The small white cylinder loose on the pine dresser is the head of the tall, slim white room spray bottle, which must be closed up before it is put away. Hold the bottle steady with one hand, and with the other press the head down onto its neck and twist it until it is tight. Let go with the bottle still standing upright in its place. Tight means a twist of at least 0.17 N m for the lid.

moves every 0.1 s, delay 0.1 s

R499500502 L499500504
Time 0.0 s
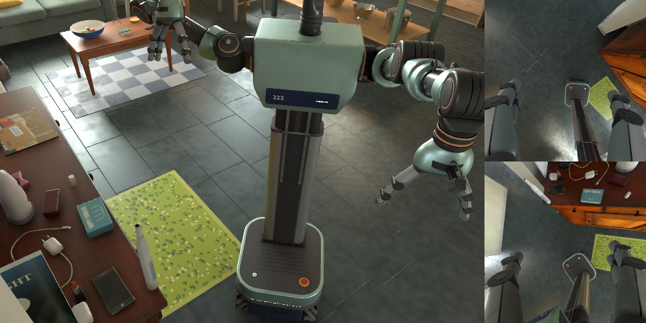C540 R451619494496590458428527564126t500425646i512574647m488574647e422613577 L585634377500600501401500515126t500575645i512426647m488426647e596600452

R499498502e500496499 L499498504e500503498
R498493502e499492498 L500493504e500495499
R498486502e499485498 L499485504e500488499
R498479502e503475502 L499479504e499489496
R499474502e509466507 L499474504e499490495
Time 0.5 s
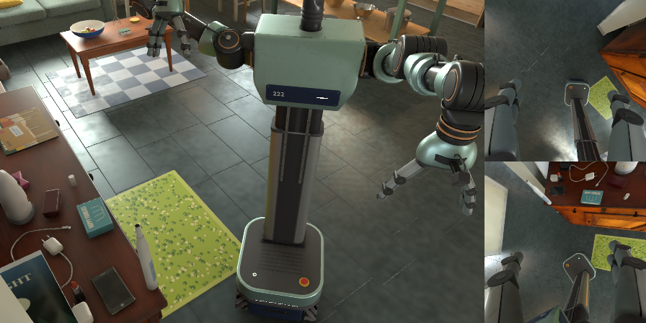C540 R450613494496591458428527564126t500425646i512574647m488574647e423606578 L585628377500600501401500515126t500575645i512426647m488426647e596595452

R499473502e510465508 L500473504e499485496
R500476502e504472502 L500475505e500481499
R499477502e501475500 L500477505e500480499
R498478502e500476499 L499478504e500481498
R498478502e501476499 L498478504e500482498
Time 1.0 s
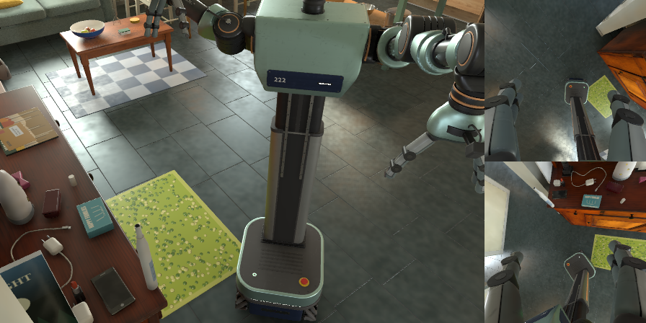C540 R451599494496591458428526564126t500425646i512574647m488574647e425591580 L585614377500600500401500515126t500575645i512426647m488426647e596583451

R498478502e501475500 L499477504e500481499
R499478502e500476498 L499478504e500482498
R499482502e492485492 L500482504e500480499
R499489502e488494488 L500489505e500480501
Re494498492 Le500491501
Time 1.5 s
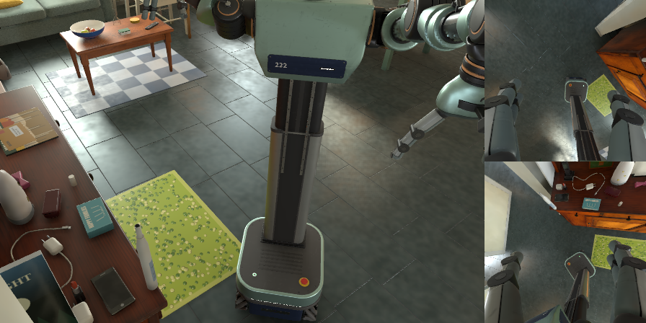C540 R451589494496590457428527564126t500425646i512574647m488574647e422582577 L585604377500600501401500515126t500575645i512426647m488426647e596570452

R497501502 L498500504
hold
hold
hold
hold
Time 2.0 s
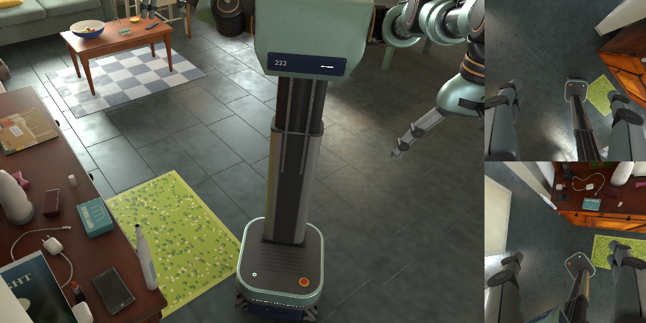C540 R451589494496591458428527564126t500425646i512574647m488574647e422583577 L585604376500600501401500515126t500575645i512426647m488426647e596570452

L496503502499502501500
L489510497498506503500
L480519491497510506500
L472526487495514509500
L465533484493518511500e494537487
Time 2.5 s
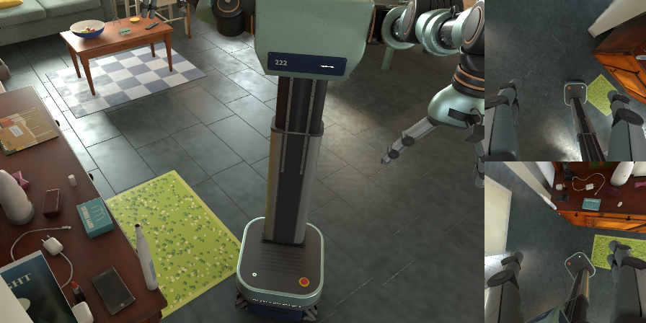C540 R451589494496591458428527564126t500425646i512574647m488574647e422583577 L577612371491600497405493529126t500575645i512426647m488426647e595577449

L461535485492520513500e494544488
L459536488491521514500
L460533492490520514500
L462531496491518514500
L468524498492515512500
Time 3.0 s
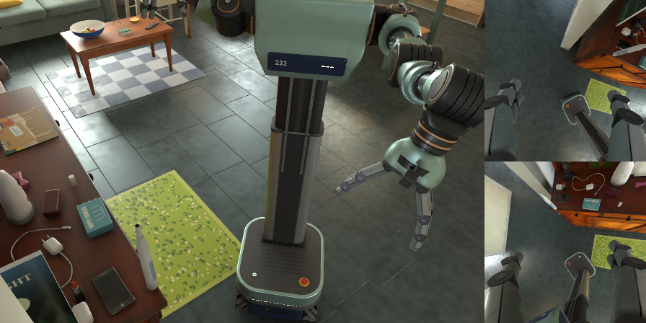C540 R451589494496591458428527564126t500425646i512574647m488574647e422583577 L555630363465593489426479564126t500575645i512426647m488426647e591601444

L474517501493511510500
L482512503494507507500
L491506503497504504500
hold
hold
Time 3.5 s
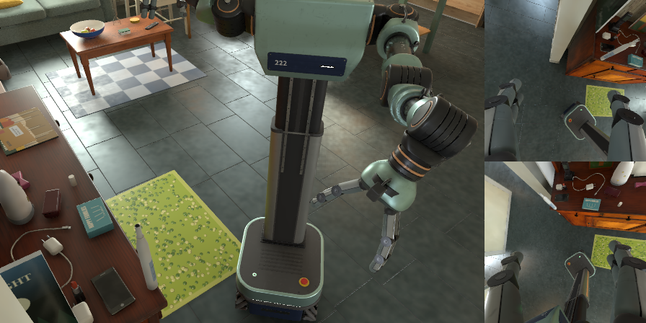C540 R451589494496591458428527564126t500425646i512574647m488574647e422583577 L547636362453588487437478575126t500575645i512426647m488426647e590610444

L500499504
hold
R497501501500499500500t500506500i500494500m500494500
R494502497500498501500t500512500i500488500m500488500
R489504490501495502500t500511500i500489500m500489500
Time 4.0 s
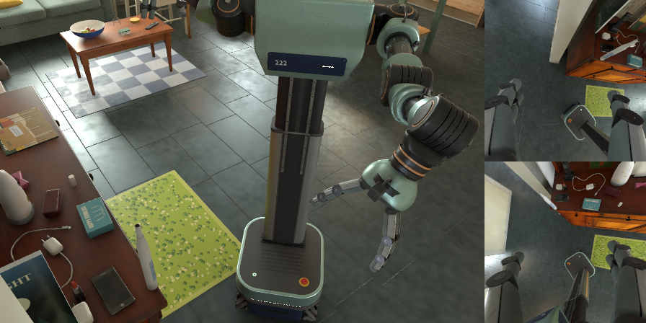C540 R450589493496591458427526563118t500432646i512567647m488567647e421583576 L547636362453587487437477574126t500575645i512426647m488426647e590610444

R483507482502491504500t500509499i500490499m500490499
R477511475502488506500t500507500i500489500m500489500
R471515469502486507500t500506500i500489500m500489500
R467519466501484508500t500506500i500488500m500488500
R466521467500484508500t500507500i500489500m500489500
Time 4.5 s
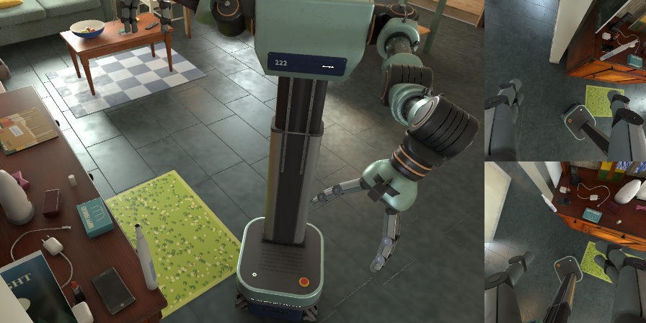C540 R438596478496592460412515545089t500444646i512550647m488550647e415587563 L547636362453587487437477574126t500575645i512426647m488426647e590610444

R467522469500485508500t500507500i500496500m500496500
R470520475500488507500t500508500i500495500m500495500
R477517483499490506500t500509500i500496500m500496500
R485512490499493504500t500499500i500498500m500498500e497507492
R491508495499496503500t500507499i500491499m500491499e501494502
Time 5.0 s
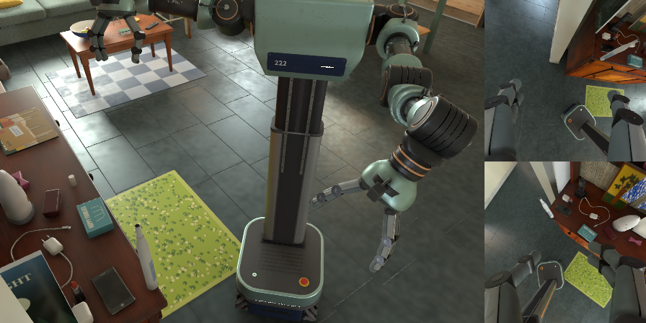C540 R425605464496591459403506525071t500454646i512542647m488542647e411597552 L547636362453588487437477574126t500575645i512426647m488426647e590610444

Rt500503500i500499500m500499500e501495502
Re500499499
R498501504t500501500
hold
R498502504
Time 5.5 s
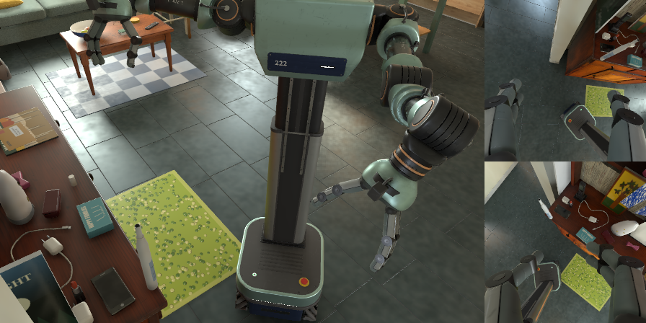C540 R424606463494591459403504523066t500458646i512540647m488540647e411596552 L547636362453588487437477574126t500575645i512426647m488426647e590610444

hold
hold
R499502504
R501506500500498499500
R503513493499495497500e499505494
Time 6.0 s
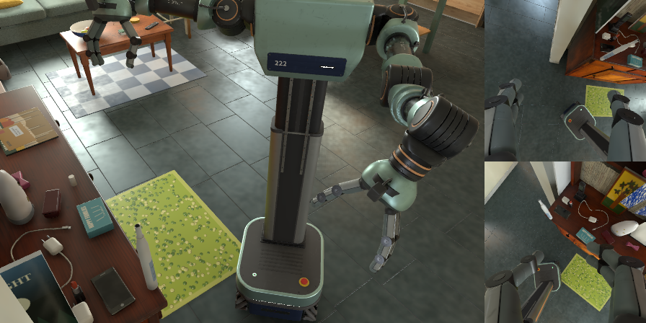C540 R424606462495591459403505522066t500458646i512540647m488540647e411596552 L547636362453588487437477574126t500575645i512426647m488426647e590610444

R506522486499493495500e495521484
R508529479498491494500e495529479
R511533477497490494500e497533478
R513532480497490494500e499535479
R513528485497491494500
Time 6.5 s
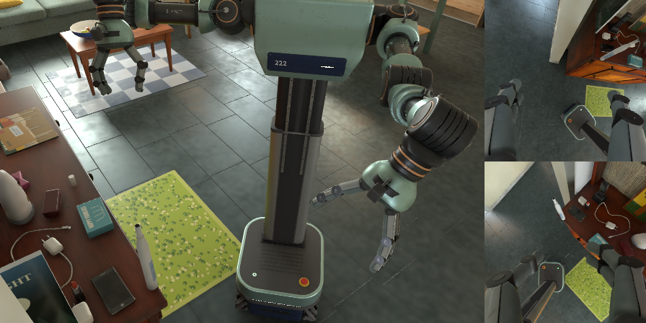C540 R430621450512589457401516506066t500458646i512540647m488540647e409610543 L547636361453588487437477574126t500575645i512426647m488426647e590610444

R510520490498494495500
R506511497498497497500
R502504502499499499500
hold
hold
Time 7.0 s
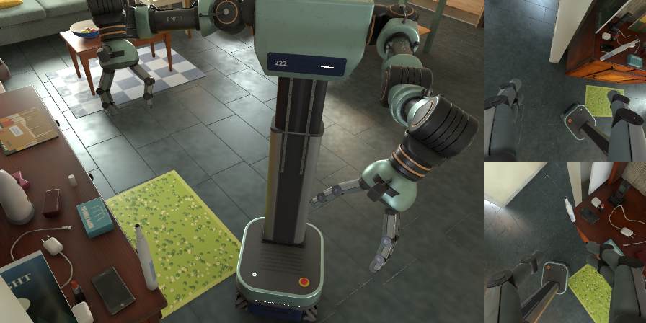C540 R434626446519588456402520499066t500458646i512540647m488540647e410615540 L547636362453588487437477574126t500575645i512426647m488426647e590610444

hold
hold
R497504500499498500500
R496507495498497500500
R495513486497495500500
R493520477496493501500
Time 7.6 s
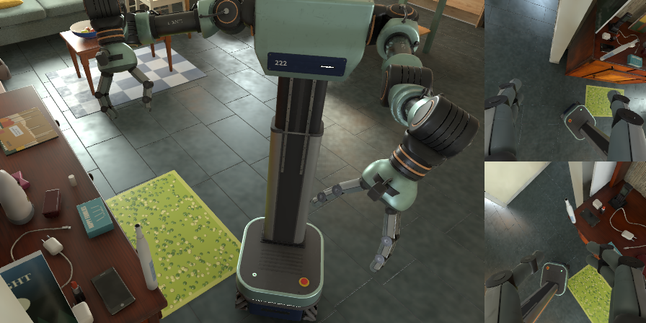C540 R433629442520587455402520495066t500458646i512540647m488540647e411623535 L547636362453587487437477574126t500575645i512426647m488426647e590610444

R494526468496492502500
R496529462496491503500
R500531458497491503500
R502530458499492504500
R505529458500492505500
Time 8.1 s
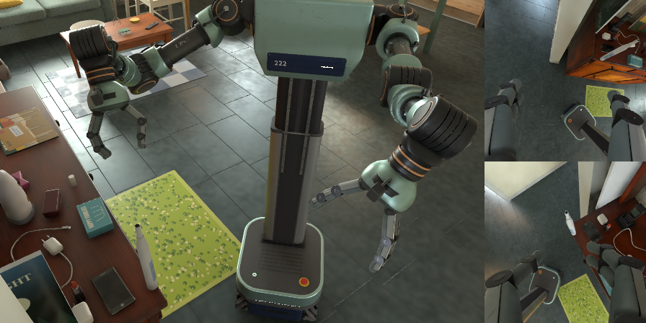C540 R432644421525585454404516478066t500458646i512540647m488540647e426645509 L547636361453588487437478574126t500575645i512426647m488426647e590610444

R508528457502492506500
R510527458504492508500
R513526460504492509500
R514522465505492509500
R513518472505493509500
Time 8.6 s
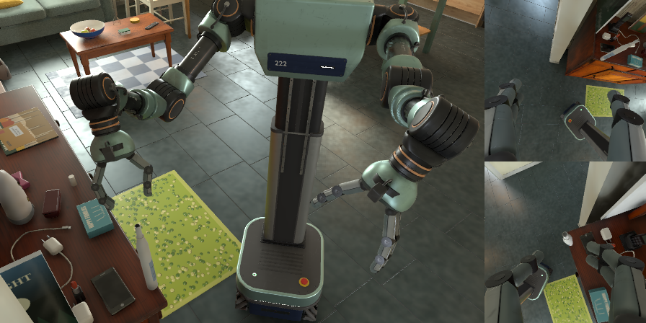C540 R438659398520591464407506463066t500458646i512540647m488540647e448647485 L547636361453588487437477574126t500575645i512426647m488426647e590610444

R509512482503495508500
R506507490502496506500
R502502497
hold
R498500502
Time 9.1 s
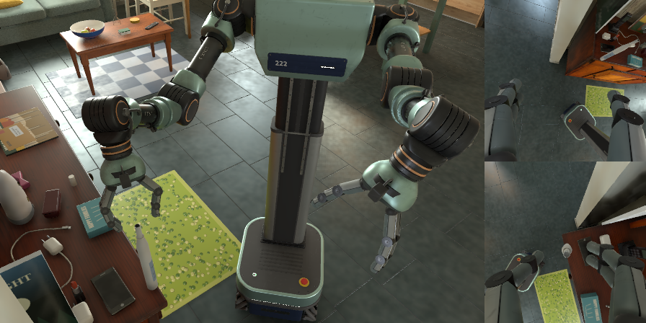C540 R442663392515594469409500457066t500458646i512540647m488540647e455644478 L547636361453588487437477574126t500575645i512426647m488426647e590611444

hold
hold
hold
R499499503
R498498504
hold
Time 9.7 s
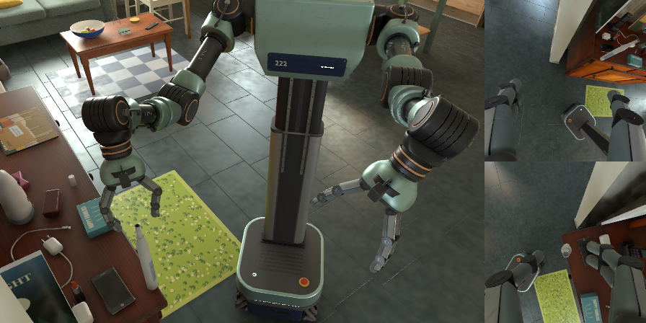C540 R442663392514594469409500458066t500458646i512540647m488540647e455645479 L547636361453588487437477574126t500575645i512426647m488426647e590610444

hold
hold
R500503502t500505500i500495500m500495500
R500507502
R500514503t500505500i500495500m500495500
R500521503t500505500i500495500m500495500
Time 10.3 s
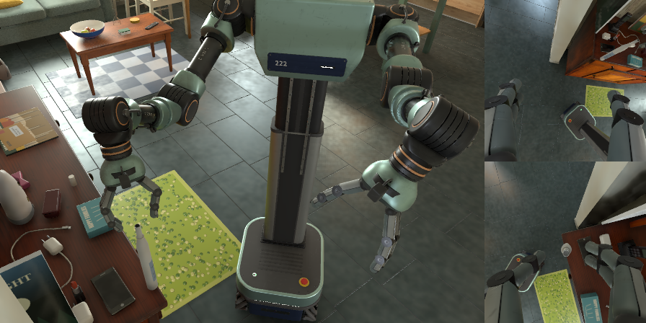C540 R442665392514594469409500458059t500461646i512537647m488537647e455645479 L547636361453588487437477574126t500575645i512426647m488426647e590610444

R500528502t500505500i500495500m500495500
R499532502t500505500i500495500m500495500
R499533502t500505500i500495500m500495500
R499529502t500505500i500494500m500494500
R500524502t500505500i500494500m500494500
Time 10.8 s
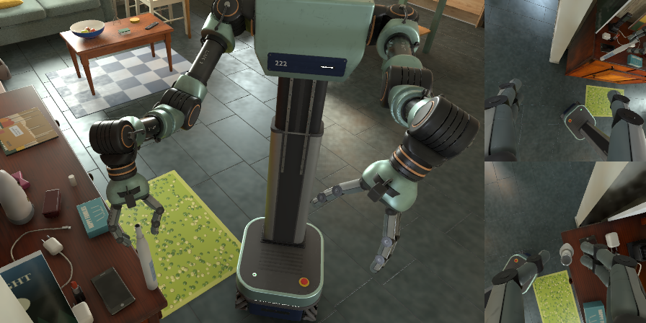C540 R442680393515594469409500458045t500468646i512531647m488531647e456652483 L547636361453588487437477574126t500575645i512426647m488426647e590610444

R500519503t500505500i500494500m500494500
R499512502t500505500i500494500m500494500
R499507502t500505500i500494500m500494500
Rt500505500i500494500m500494500
Rt500505500i500494500m500494500
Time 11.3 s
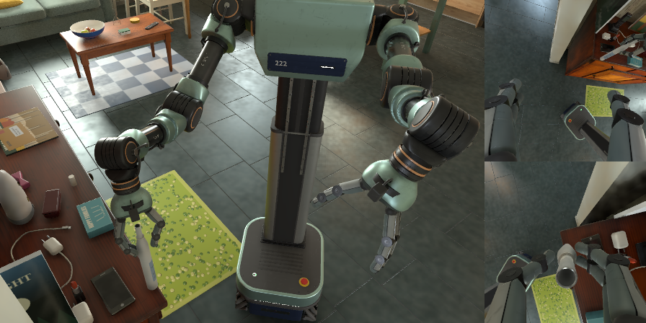C540 R442689393514594469409500458029t500476646i512522647m488522647e457655485 L547636361453588487437477574126t500575645i512426647m488426647e590610444

Rt500505500i500494500m500494500
Rt500501500i500497500m500499500
Rt500511496i500492497m500492497
Rt500521490i500484493m500484493
R499499502t500529485i500478490m500478490 L499500505t500496500i500504500m500504500
